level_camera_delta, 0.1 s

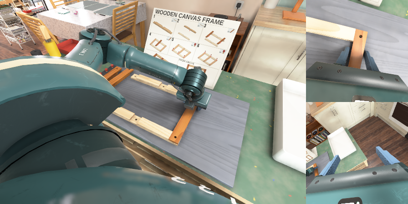R 487 48 -128, 57 65 51, 63 6 -78, 110. L 165 447 419, 24 88 40, 86 0 -51, 46. Base. Head 51 46. Camera 1335, 0 72 70, 100 0 0

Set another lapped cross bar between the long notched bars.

R500500500 L500478500 B500500500
